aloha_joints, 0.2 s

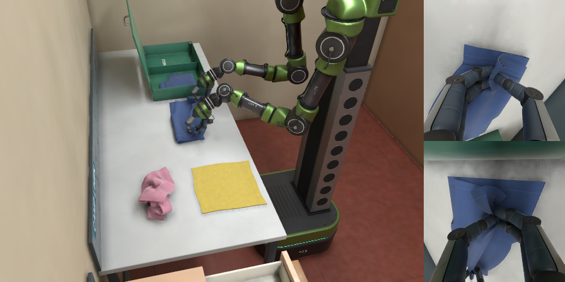R joints 14 -20 121 27 -42 145, 479 -272 834, 40 0 -92, -90 -15 -40, 0, tips 0 -5 141, 12 7 144, -12 7 144. L joints -41 6 95 -51 -61 -116, 550 -42 831, 41 0 -91, 89 20 40, 0, tips 0 7 141, 12 -9 144, -12 -8 144. Torso joints 608. Base. Camera 801 1334 1953, -18 -74 -65, -97 24 1
[-0.720, 0.099, 1.661, -0.897, -1.057, -2.020, 0.00, 0.000, 0.007, 0.141, 0.012, -0.009, 0.144, -0.012, -0.008, 0.144, 0.244, -0.347, 2.105, 0.479, -0.732, 2.539, 0.00, 0.000, -0.005, 0.141, 0.012, 0.007, 0.144, -0.012, 0.007, 0.144, 0.608, 0.000, 0.000, 0.000]

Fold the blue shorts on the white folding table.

[-0.722, 0.093, 1.661, -0.900, -1.056, -2.014, 0.00, 0.000, -0.014, 0.128, 0.012, 0.008, 0.135, -0.012, 0.009, 0.136, 0.253, -0.365, 2.100, 0.501, -0.716, 2.512, 0.00, 0.000, 0.017, 0.127, 0.012, -0.011, 0.135, -0.012, -0.011, 0.134, 0.608, 0.000, 0.000, 0.000]
